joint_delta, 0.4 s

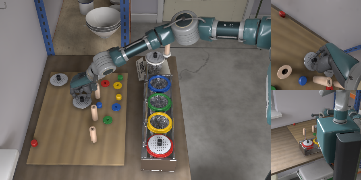R joints 80 11 -109 42 73 -37 42, 765 -53 38, 0 0 -100, 100 9 0, 14, tips 15 26 124, 16 67 125, 6 43 74, -10 40 66, -22 39 60. Torso joints 773. Base. Camera 333 765 1047, 17 -66 -73, -97 -25 1

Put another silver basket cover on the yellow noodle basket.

R500500500500500500500488t500510500i500491500m500500500r500500500l500500500 B500500500
